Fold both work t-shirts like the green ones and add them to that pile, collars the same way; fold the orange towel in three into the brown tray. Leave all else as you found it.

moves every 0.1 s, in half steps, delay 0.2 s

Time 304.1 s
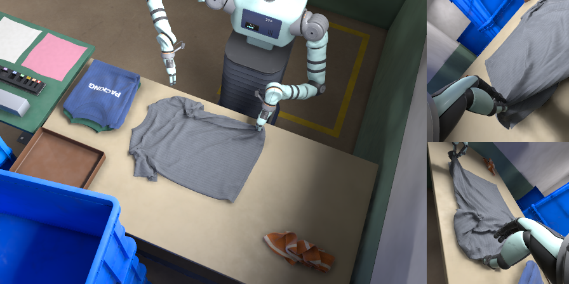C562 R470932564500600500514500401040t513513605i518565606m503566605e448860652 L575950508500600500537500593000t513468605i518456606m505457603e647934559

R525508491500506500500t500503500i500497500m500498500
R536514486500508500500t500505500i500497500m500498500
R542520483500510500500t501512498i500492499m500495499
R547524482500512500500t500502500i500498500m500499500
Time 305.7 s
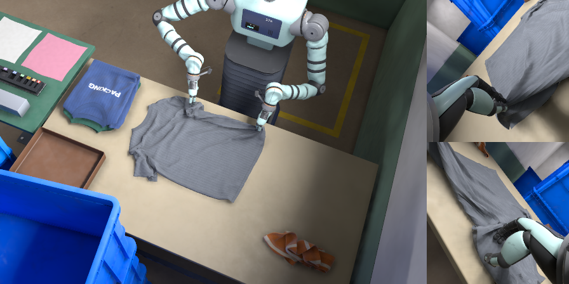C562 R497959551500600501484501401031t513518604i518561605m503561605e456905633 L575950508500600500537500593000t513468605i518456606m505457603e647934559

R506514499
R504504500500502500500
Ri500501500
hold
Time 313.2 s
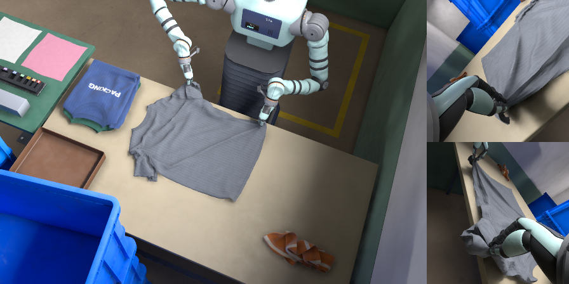C562 R490951574500600499525499403000t511533605i518539604m504541605e448877651 L579955518500600500537500593000t513468605i518456606m505457603e653936568

R494496535500486500500 L505506509
R496496530500488500500 L503504506e508496499
R497498522500492500500 L503502504
R499498512500496500500 L504500502
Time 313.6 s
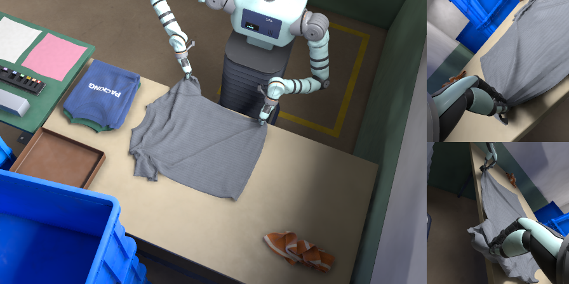C562 R488950582500600500536500407000t511534605i518538604m504541606e448866656 L580957521500600500537500593000t513468605i518456606m505457603e654936570

hold
hold
hold
hold
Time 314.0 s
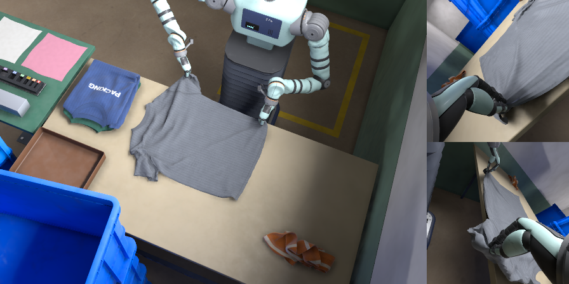C562 R487950584500600500539500408000t511534605i518538604m504541606e448863657 L580957521500600500537500593000t513468605i518456606m505457603e655936570

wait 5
Ri497482490
hold
B494499500
B482498500
B473497500
B473497500
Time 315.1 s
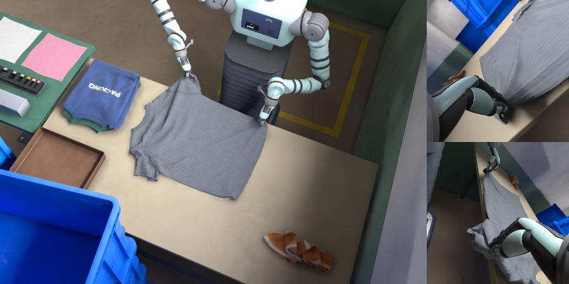C562 R487951584500600500539500408000t510534605i518537604m504541606e449863657 L580958521500600500537500593000t513468605i518456606m505457603e655936570

B484498500
hold
hold
hold
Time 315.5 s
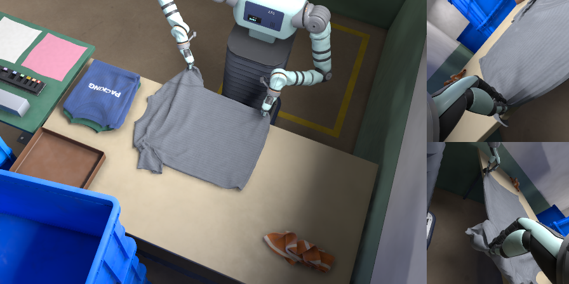C562 R491950597500600499539499408000t510534605i518537604m504541606e451863667 L584956534499600499537501593000t513468605i518456606m505457603e658936580

hold
hold
hold
hold
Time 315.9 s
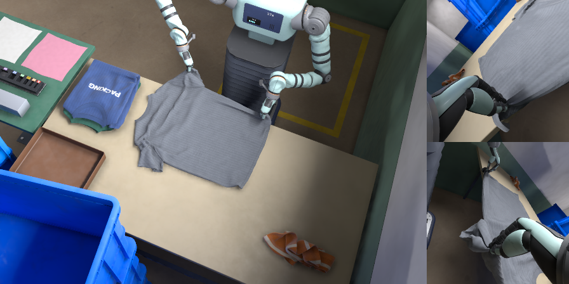C562 R489951593500600500539500408000t510534605i518537604m504541606e451863667 L583958530500600501537499593000t513468605i518456606m505457603e658936580

hold
hold
hold
hold
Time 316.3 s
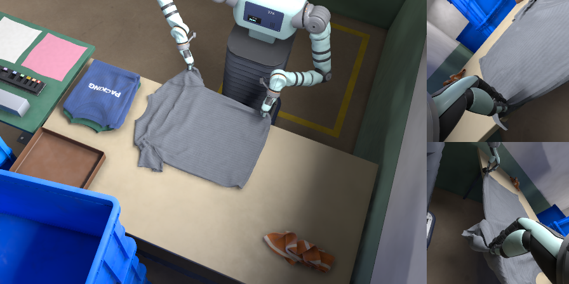C562 R490950595500600500539500408000t510534605i518537604m504541606e451863667 L583957532500600500537500593000t513468605i518456606m505457603e658936580

hold
hold
hold
hold
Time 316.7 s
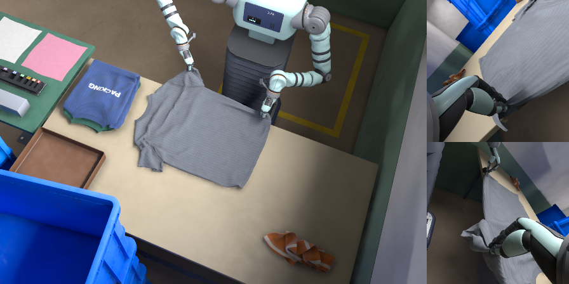C562 R490950594500600500539500408000t510534605i518537604m504541606e451863667 L583957531500600500537500593000t513468605i518456606m505457603e658936580

R499490494500502500500 L500496498
R497480490502504500500 L500492496502500498500
R496472483502506500500 L501490492504500499500
R493468477502508502500 L499488490504500499500
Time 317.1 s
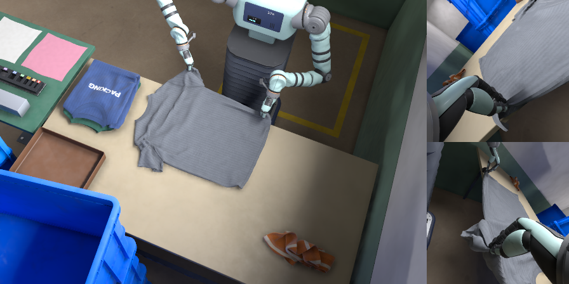C562 R489949594500600500538500407000t510534605i518537604m504541606e451862666 L583957531500600500537500593000t513468605i518456606m505457603e657936579

R490466471502510502500 L497488488504500499500
R488462466502512500500 L496488485506500499500
R485460458504514500500 L494488483506500497500
R482462449504514502500 L494488481509500495500
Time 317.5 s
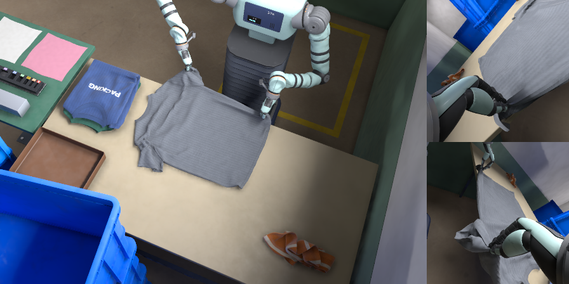C562 R488944589499600502533502406000t511534605i518537604m504541606e451861665 L582955529501600503537496593000t513468605i518456606m505457603e655936577

R479462443504514502500 L493486477509500495500
R477464441506514503500 L491488475508500497500
R477472439506514501500 L491490477510500497500
R476480437504516500500 L493492477511500495500
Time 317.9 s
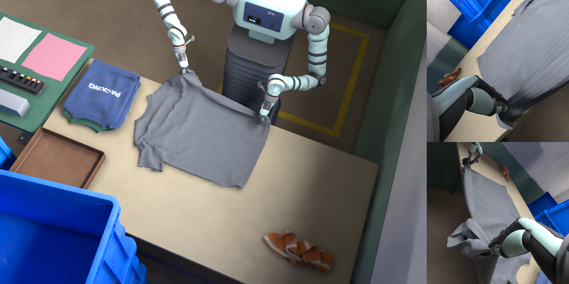C562 R483936578499600505523505403000t511534605i518538604m504541606e450862659 L581953524504599510537489592000t513468605i518456606m505457603e649935573

R476490435506516503500 L491496475509500495500
R474496432506516503500 L491498475508500497500
R474500432506514501500 L493500477510500497500
R476504435506514501500 L493502477510500497500
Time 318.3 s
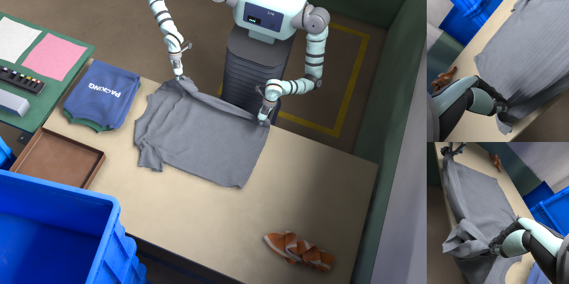C562 R477932564499599510512511401000t511534605i518538604m504541606e448868648 L578952519507598518537481591000t513468605i518456606m505457603e643933567

R476506437506514503500 L491502477509500495500
R476510437506514503500 L491504477509500495500
R477522439504514500500 L493508477510500497500
R477532441504514500500 L493512479510500497500
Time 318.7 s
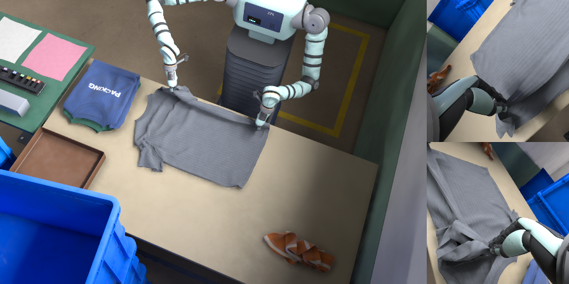C562 R471934547501599517500517401000t511534605i518538604m504542606e450876631 L576953513511596526536472589000t513468605i518456606m505457603e636930561

R479538445504514502500 L494512481508500497500
R480544453504514502500m501488493 L494514483508500497500
R483546460502510502500 L496514485506500497500
R486548466502508502500 L497514488504500499500
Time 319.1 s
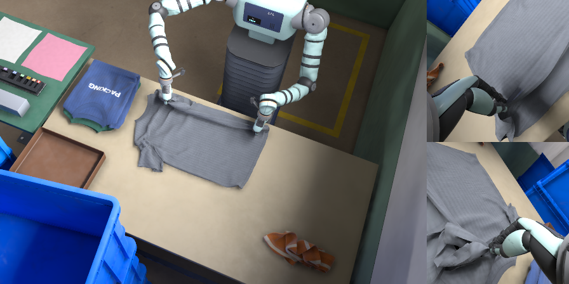C562 R466940535503598520491521403000t511535605i518538604m504542606e454881621 L574956509513593533535464587000t513468606i518456606m505457603e633928558

R489550474502508502500 L497514492502500498500
R492548481502508500500 L497512494502500498500
R494542485500506500500 L499510494502500500500
R495536489500504502500 L500508496502500500500
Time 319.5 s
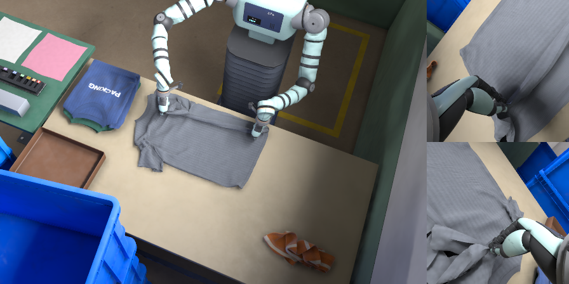C562 R463953527504597523483524404000t510535605i518538604m502541606e461889610 L573960505515592537534460585000t513468606i518456606m505457603e630926555

R499530494500504502500 L502506498
R500522496 L500504500502500500500
R500510498
hold
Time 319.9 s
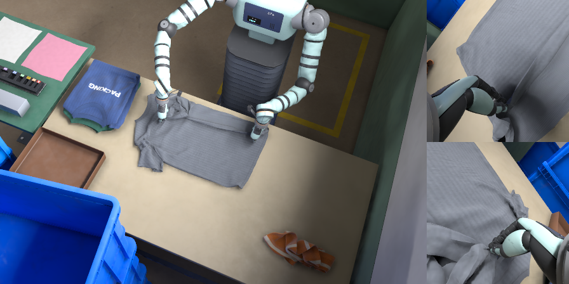C562 R462960524505597524480524405000t510535605i518538604m502541606e464892607 L573962504516591539534458584000t513468606i518456606m505457603e630925554

hold
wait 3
R500496502
hold
hold
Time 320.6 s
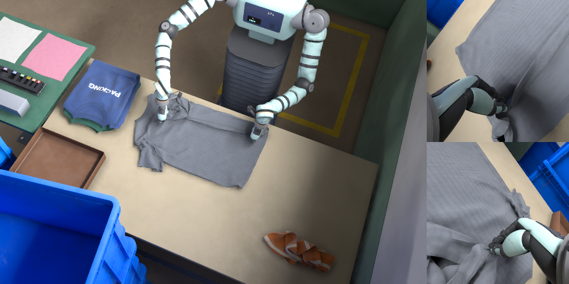C562 R461962524505597523480524405000t510535605i518538604m502541606e465893607 L572963504516591539534458584000t513468606i518456606m505457603e630925554

hold
R500494498 L497498490
R499494494 L493498479
R497496490502502500500 L491496475
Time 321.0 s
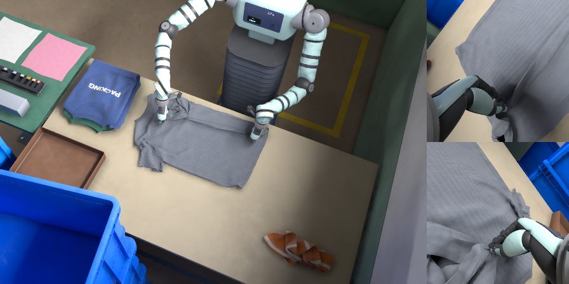C562 R461962524505597523480524405000t510535605i518538604m502541606e465893607 L572963504516591539534458584000t513468606i518456606m505457603e630925554

R497496492 L493496477
R500494496500500500500 L496496487
hold
R502496502 L502494502498500500500
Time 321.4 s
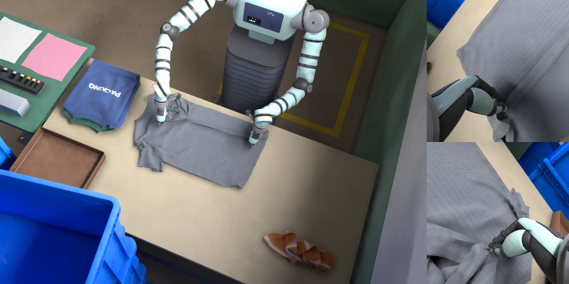C562 R460962522505597524479525405000t510535605i518538604m502541606e467893604 L570963499516590540534457584000t513468606i518456606m505457603e626922551

L502496502
hold
Rt506530484m502489494 Lt503468483i497521489m499506497
Rt505520491i499492496m502497497 Lt502478490i498512494m499500499
Rt503498498i501510501m501509499 Lt500500497i499494499m499488501
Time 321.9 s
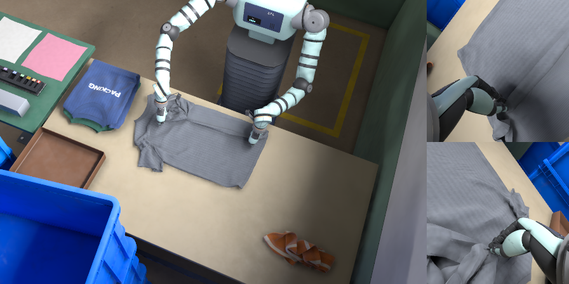C562 R460962521505597524480525405000t510535605i518538604m502541606e467893604 L570963498516591539534458584000t513468606i518456606m505457603e626921551

Rt502483500i501522502m500519499 Lt500516500i500482500m500483502
Rt504479500i501523501 Lt501519500i502482500m500485502
Rt504480501i501519500m500514500 Li502484500m500488501
Rt501491500 Lt500508499i501493499m500494500
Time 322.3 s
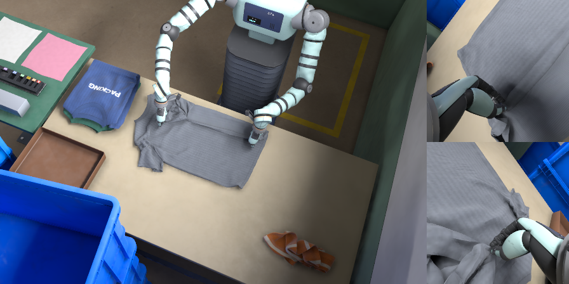C562 R460962521505597524480525405003t510532604i517545605m504550605e467893604 L570963498516591539534458584007t513469604i516451605m503448604e626921551

Rt500498500i500503500m500503500 Lt500502500i500498500
hold
hold
hold
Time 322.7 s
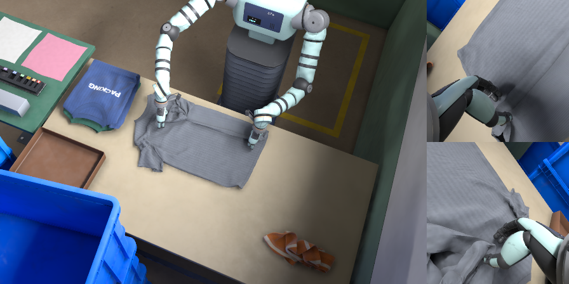C562 R460962521505597524480525405036t513515604i518563605m504563605e467893604 L570963498516591539534458584036t513485605i518436606m503437605e626921551

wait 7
R500480498498500500500 L500482498498500502500
R499462492496500501500 L499466494494500503500
R497448490492500501500 L497450490489500505500
R497438492490500501500 L494438485485502506500
R496432498488500503500 L492432481481500508500
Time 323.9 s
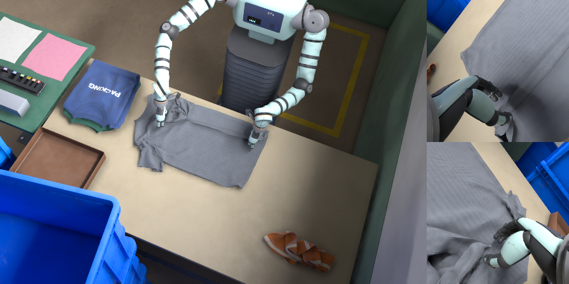C562 R460958520505597523479523405036t513515604i517563605m504563605e466891604 L570959497515592537534460585036t513485605i518437606m503437605e626921550

R493434505488500503500 L493432479479500507500
R486436512488500503500e474470531 L495436475477500509500
R479440520485500504500e471470537 L495438471476500511500
R473444527486500502500 L496440469477500509500
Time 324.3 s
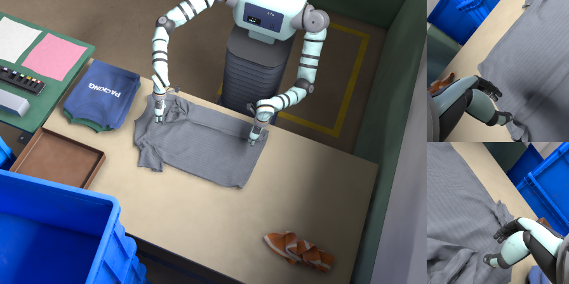C562 R458945519503599514479514403036t513515604i517563605m504563605e461886609 L568946493510597524536474589036t513485605i518437606m503437605e627919548

R470450531488500503500 L498446469479500509500
R474460529490500503500 L499458474483500508500
R481474524494500501500 L500470480487500504500
R490484513496500500500 L501484490492500503500
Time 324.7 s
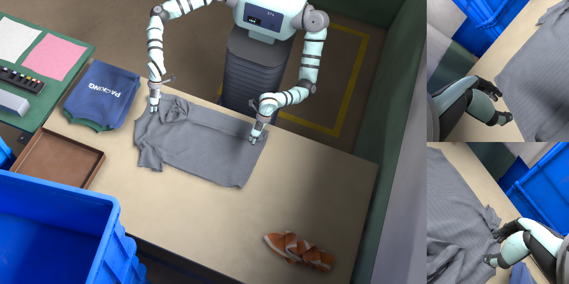C562 R452933524501600503479503402036t513515604i517563605m504563605e455880619 L566934485503600507538493592036t513485605i518437606m503437605e629916545

hold
hold
hold
hold
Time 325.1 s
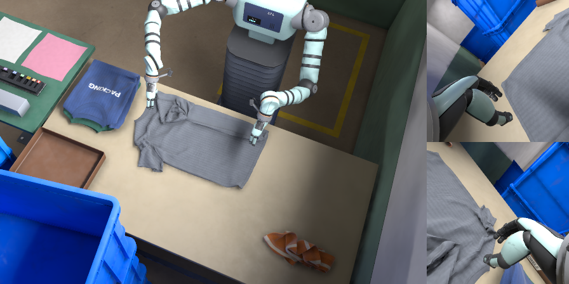C562 R449930527500600500479500402036t513515604i517563605m504563605e453878623 L566930482500600500538500593036t513485605i518437606m503437605e630915544

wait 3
R513496510 L506496503
R524496519 L510496503
R535494528 L512494501
R544492534 L514494500
